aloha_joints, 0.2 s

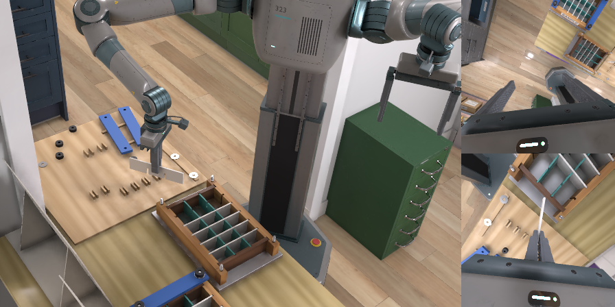R joints 82 59 -111 120 72 -69 -23, 473 -326 1001, -1 0 -100, 100 -4 -1, 3. L joints 138 48 -120 92 -60 97 -143, 577 358 1454, 0 0 -100, 0 -100 0, 128. Torso joints 924. Base. Camera 1837 224 2320, -74 -17 -65, -28 96 7
[2.404, 0.832, -2.099, 1.597, -1.041, 1.690, -2.491, 1.00, 1.433, 1.033, -1.936, 2.092, 1.253, -1.198, -0.395, 0.03, 0.924, 0.000, 0.000, 0.000]

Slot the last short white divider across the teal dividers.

[2.407, 0.835, -2.099, 1.602, -1.041, 1.690, -2.488, 1.00, 1.449, 0.868, -1.947, 2.082, 1.255, -1.204, -0.659, 0.00, 0.925, 0.000, 0.000, 0.000]
